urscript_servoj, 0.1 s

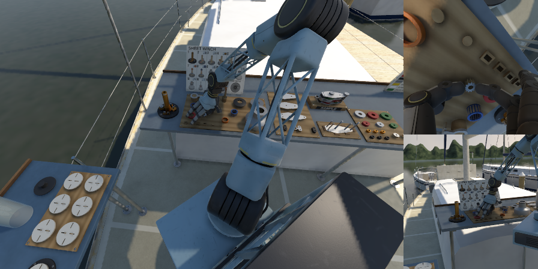R joints 64 40 41 117 -25 28 -96, 601 -266 19, 19 15 -97, 5 99 16, 18, tips 0 -23 158, 30 107 171, 0 19 160, -30 107 170. Torso joints 484. Base. Camera 2 161 770, 50 -34 -79, -56 -83 0
servoj([1.1251, 0.6978, 0.7084, 2.0397, -0.4411, 0.4864, -1.6787])
rq_move(224)
set_thumb([0.000, -0.023, 0.158])
set_index([0.030, 0.107, 0.171])
set_middle([0.000, 0.019, 0.160])
set_ring([-0.030, 0.107, 0.170])
set_torso([0.484])
set_base([0.000, 0.000, 0.0000])

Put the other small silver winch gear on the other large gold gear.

servoj([1.1211, 0.6973, 0.7413, 2.0134, -0.4373, 0.5323, -1.7084])
rq_move(249)
set_thumb([0.000, -0.016, 0.154])
set_index([0.030, 0.101, 0.174])
set_middle([0.000, 0.008, 0.155])
set_ring([-0.030, 0.099, 0.174])
set_base([0.000, 0.000, 0.0001])
